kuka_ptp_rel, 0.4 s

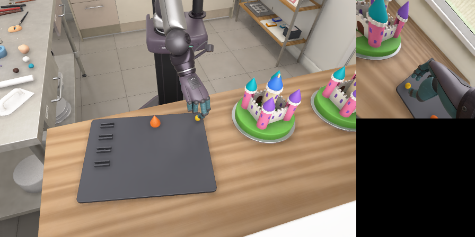R joints 11 27 14 107 32 15 -52, 569 67 61, 0 0 -100, 92 40 0, 29, tips 15 25 124, 24 68 126, 6 69 125, -10 40 66, -22 39 60. Torso joints 657. Camera 1131 -51 678, -65 5 -76, 9 100 -1

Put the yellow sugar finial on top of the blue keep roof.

PTP_REL {A1 0.55, A2 0.74, A3 0.67, A4 0.15, A5 0.30, A6 -0.82, A7 -0.68}
GRIP(29.1)
